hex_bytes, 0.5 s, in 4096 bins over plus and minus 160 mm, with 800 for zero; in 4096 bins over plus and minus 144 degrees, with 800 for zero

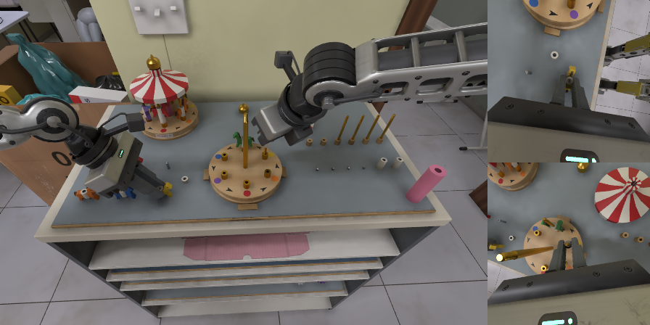R 49 330 366, -27 87 42, 84 0 54, 13. L -175 395 283, 50 87 2, 5 0 -100, 13. Base. Head -2 48. Camera 431, 0 74 67, 100 0 0

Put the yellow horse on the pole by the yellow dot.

7817FB8E5800800800CB28938017198028007FAFF3800800800800800
